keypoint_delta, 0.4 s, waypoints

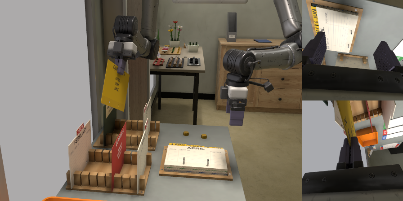R -115 278 1144, -14 88 -45, 95 -1 -31, 1. L 265 377 956, 0 100 0, -12 0 -99, 94. Camera 593, 0 32 95, 100 0 0

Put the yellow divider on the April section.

R524496484505469451495465453 L500500500
